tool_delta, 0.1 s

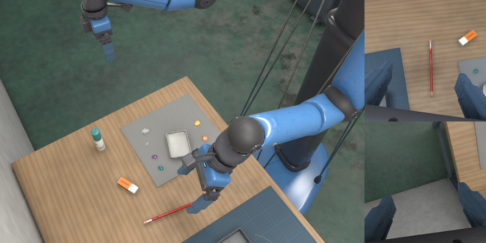R -241 819 803, 0 100 0, 41 0 -91, 94. L 9 841 349, -51 85 -17, -21 7 97, 94. Camera 1019, -1 84 54, 100 1 0

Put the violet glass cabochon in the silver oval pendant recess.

R500500500 L500500500
